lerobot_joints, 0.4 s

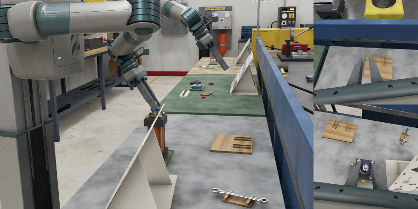R joints 94 -10 -112 126 -125 91 133, 423 123 219, 53 7 -84, 14 -99 1, 32. L joints 114 67 -120 121 -122 70 81, 629 442 333, 54 20 -82, 34 -94 0, 20. Torso joints 831. Base. Camera 937 -1200 561, -35 91 -23, 94 35 -3
{"right_j1.pos": 94.0, "right_j2.pos": -10.0, "right_j3.pos": -112.1, "right_j4.pos": 125.5, "right_j5.pos": -125.3, "right_j6.pos": 91.3, "right_j7.pos": 133.1, "right_grip.pos": 25, "left_j1.pos": 114.2, "left_j2.pos": 67.4, "left_j3.pos": -120.0, "left_j4.pos": 121.1, "left_j5.pos": -121.7, "left_j6.pos": 70.1, "left_j7.pos": 80.8, "left_grip.pos": 16, "t1.pos": 830.9, "forward.pos": 0.0, "left.pos": 0.0, "turn_left.pos": 0.0}

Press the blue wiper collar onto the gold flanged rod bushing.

{"right_j1.pos": 91.9, "right_j2.pos": -10.2, "right_j3.pos": -114.5, "right_j4.pos": 124.7, "right_j5.pos": -128.1, "right_j6.pos": 91.0, "right_j7.pos": 133.5, "right_grip.pos": 0, "left_j1.pos": 114.2, "left_j2.pos": 67.4, "left_j3.pos": -120.0, "left_j4.pos": 121.1, "left_j5.pos": -121.7, "left_j6.pos": 70.1, "left_j7.pos": 80.8, "left_grip.pos": 16, "t1.pos": 830.9, "forward.pos": 0.0, "left.pos": 0.0, "turn_left.pos": 0.0}
